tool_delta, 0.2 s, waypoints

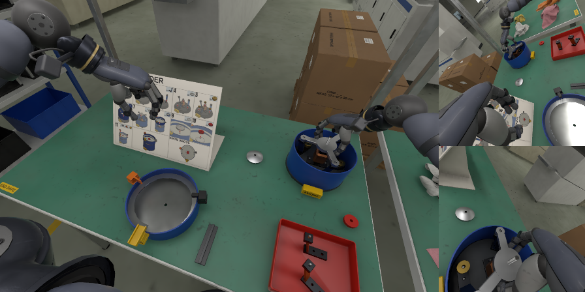R 349 477 442, -5 100 -4, -38 2 92, 63, tips 14 7 124, 25 86 125, 6 85 125, -10 43 56, -22 42 51. L -182 307 380, 0 100 0, -97 0 -26, 26, tips 15 -26 124, 24 -67 125, 7 -67 125, -10 -40 66, -22 -39 59. Base. Head 20 48. Camera 1438, 0 74 67, 100 0 0

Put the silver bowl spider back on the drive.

R501500486500500500522t501490500i499510500m500510500r500498507l501498506 L500500500500500500499t500500500i499500500m500500500r500500499l500500500 B500500500
